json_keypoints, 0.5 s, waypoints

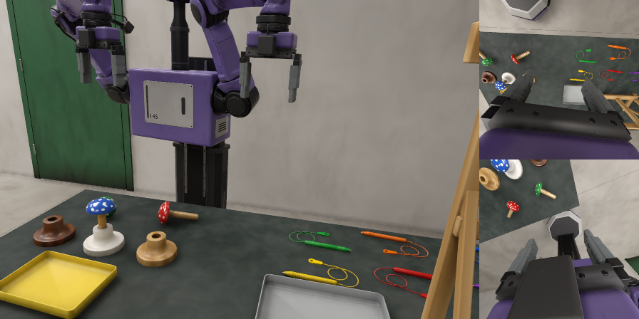R 424 6 324, 0 0 -100, 0 -100 0, 94. L 396 434 321, 0 0 -100, -3 100 0, 94. Camera 1058 631 391, -89 -34 -30, -37 93 5
{"right": {"points": [423.9, 6.1, 444.1, 423.9, 63.1, 324.1, 423.8, -50.9, 324.1]}, "left": {"points": [395.9, 433.6, 441.3, 394.5, 490.5, 321.2, 397.3, 376.5, 321.4]}}

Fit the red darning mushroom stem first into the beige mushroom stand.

{"right": {"points": [423.9, 6.0, 444.0, 423.8, 63.0, 324.1, 423.7, -51.0, 324.0]}, "left": {"points": [435.5, 392.2, 372.2, 403.1, 433.7, 250.2, 472.7, 343.5, 254.3]}}
